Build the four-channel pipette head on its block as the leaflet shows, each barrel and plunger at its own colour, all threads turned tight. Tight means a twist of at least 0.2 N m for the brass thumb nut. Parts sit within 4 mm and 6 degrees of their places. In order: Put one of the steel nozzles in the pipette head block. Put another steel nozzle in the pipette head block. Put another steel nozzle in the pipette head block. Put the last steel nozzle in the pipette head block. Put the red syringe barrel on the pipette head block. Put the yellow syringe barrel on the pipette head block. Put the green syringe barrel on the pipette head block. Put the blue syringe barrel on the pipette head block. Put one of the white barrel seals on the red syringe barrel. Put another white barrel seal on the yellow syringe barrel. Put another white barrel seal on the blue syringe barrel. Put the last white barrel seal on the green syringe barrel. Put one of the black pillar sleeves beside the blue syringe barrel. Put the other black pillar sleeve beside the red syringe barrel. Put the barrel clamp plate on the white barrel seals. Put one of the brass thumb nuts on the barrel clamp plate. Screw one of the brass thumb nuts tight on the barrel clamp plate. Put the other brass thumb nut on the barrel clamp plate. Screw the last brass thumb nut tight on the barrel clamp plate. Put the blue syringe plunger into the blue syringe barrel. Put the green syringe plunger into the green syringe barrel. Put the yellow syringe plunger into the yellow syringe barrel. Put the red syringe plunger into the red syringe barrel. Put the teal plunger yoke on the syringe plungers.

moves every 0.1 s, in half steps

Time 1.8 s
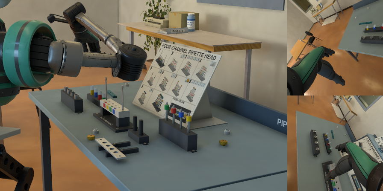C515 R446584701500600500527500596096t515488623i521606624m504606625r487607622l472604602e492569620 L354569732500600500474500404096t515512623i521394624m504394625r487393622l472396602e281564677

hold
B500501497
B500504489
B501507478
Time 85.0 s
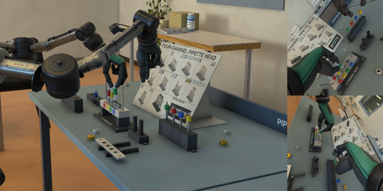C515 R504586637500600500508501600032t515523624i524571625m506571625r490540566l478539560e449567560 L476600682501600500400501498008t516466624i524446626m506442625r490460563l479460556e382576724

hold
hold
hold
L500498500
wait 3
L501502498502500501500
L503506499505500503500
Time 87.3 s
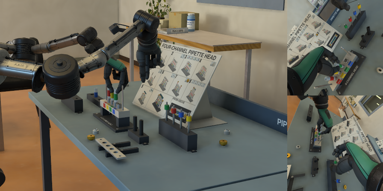C515 R504586637500600499508501600032t515523624i524571625m506571625r490540566l478539560e449568560 L477605682498600504400499498008t516466624i524446626m506442625r490460563l479460556e383576723

L498500499
Lt499497499
Lt499498499m500501499
Lt500499500i500501500m500501500
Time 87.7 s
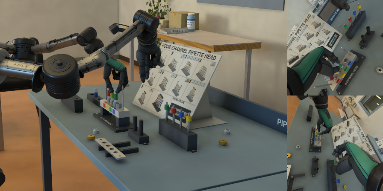C515 R504586637500600500508501600032t515523624i524571625m506571625r490540566l478539560e449568560 L477605682499600504400499498008t515467624i524446626m506442625r490460563l479460556e383576723

Lt501500500i500499500m500499500
Lt501501500i500498500
Lt500502500i500497500m500498500
Lt500503500i500497500m500497500
Lt500506500i500493500m500494500l500500501
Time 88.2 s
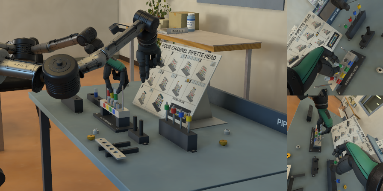C515 R504586637500600500508501600032t515523624i524571625m506571625r490540566l478539560e449568560 L477605682499600504400499498013t516469624i524443626m506439625r490460563l479460556e383576723

Lt500507500i500488500m500492500r500500502l500500502
Lt499504500
Li499495500r500500502l500500502
hold
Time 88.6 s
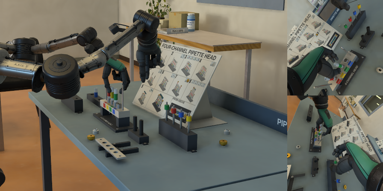C515 R504586637500600500508501600032t515523624i524571625m506571625r490540566l478539560e449568560 L477605682499600504400499498028t515475624i524432626m506431625r490460565l478461559e383576723

Lr500500501
L500496500
L500478500
L499456502
L497438505500498500500
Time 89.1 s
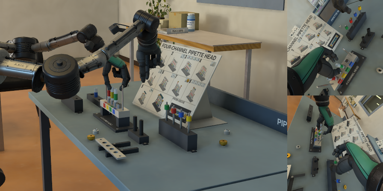C515 R504586637500600499508501600032t515523624i524571625m506571625r490540566l478539560e449568560 L477603682499600504400499498028t515475624i523432626m506431625r490460566l478461559e383574723

L493434515
L484442539500494500500
L475458568498488499500
L469480591498484499500e455492545
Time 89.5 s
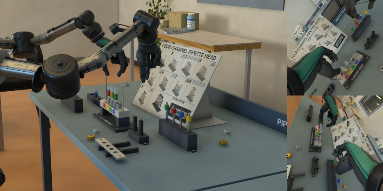C515 R504586637500600500508500600032t515523624i524571625m506571625r490540566l478539560e449568560 L474590689499600503400499494028t515475624i523432626m506431625r490460566l478460559e381570726

L466500601498484499500
L465510605498484499500
L465514605498484499500
L465514605500484500500
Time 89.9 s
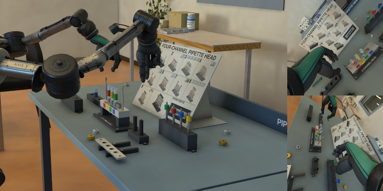C515 R504586637500600500508500600032t515523624i524571625m506571625r490540566l478539560e449568560 L467591711500600502402500482028t515475624i523432626m506431625r490460566l478460559e369571736

L465512605500484500500
L465510605500484500500e443496529
L465512605498484499500e444494527
L465512605498482499500
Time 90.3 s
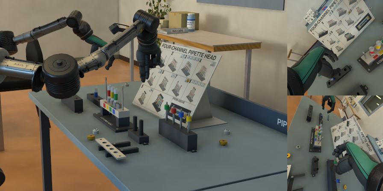C515 R504586637500600500508500600032t515523624i524571625m506571625r490540566l478539560e449567560 L459593733500600501404500471028t515475624i523432626m506431625r490460566l478460559e357571742

L465514605498482499500
L466516601500484500500
L467526595500486500500
L475548572500488500500
